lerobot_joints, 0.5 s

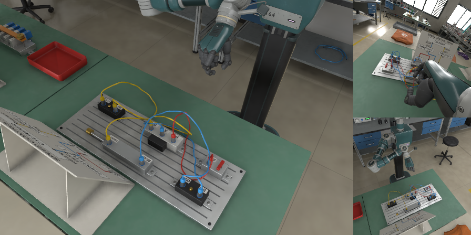R joints 74 42 -65 138 47 -102 100, 454 -37 231, 14 26 -95, 97 -24 8, 18, tips 17 24 106, 17 70 107, 6 44 74, -10 40 66, -22 39 59. Torso joints 668. Base. Camera 1082 217 782, -56 -35 -75, -56 83 3
{"j1.pos": 73.9, "j2.pos": 41.8, "j3.pos": -64.7, "j4.pos": 137.6, "j5.pos": 46.6, "j6.pos": -101.9, "j7.pos": 99.6, "grip.pos": 19, "thumb_x.pos": 16.9, "thumb_y.pos": 23.7, "thumb_z.pos": 106.1, "index_x.pos": 16.9, "index_y.pos": 70.4, "index_z.pos": 107.2, "middle_x.pos": 6.3, "middle_y.pos": 43.8, "middle_z.pos": 74.2, "ring_x.pos": -9.9, "ring_y.pos": 40.0, "ring_z.pos": 66.0, "little_x.pos": -21.7, "little_y.pos": 39.0, "little_z.pos": 59.4, "t1.pos": 668.3, "forward.pos": 0.0, "left.pos": 0.0, "turn_left.pos": 0.0}

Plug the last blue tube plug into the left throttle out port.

{"j1.pos": 73.7, "j2.pos": 41.6, "j3.pos": -64.9, "j4.pos": 137.5, "j5.pos": 46.5, "j6.pos": -101.9, "j7.pos": 99.6, "grip.pos": 19, "thumb_x.pos": 16.9, "thumb_y.pos": 23.6, "thumb_z.pos": 106.1, "index_x.pos": 16.5, "index_y.pos": 70.3, "index_z.pos": 107.2, "middle_x.pos": 6.4, "middle_y.pos": 43.8, "middle_z.pos": 74.3, "ring_x.pos": -9.9, "ring_y.pos": 40.2, "ring_z.pos": 65.5, "little_x.pos": -21.5, "little_y.pos": 39.0, "little_z.pos": 59.3, "t1.pos": 668.3, "forward.pos": 0.0, "left.pos": 0.0, "turn_left.pos": 0.0}
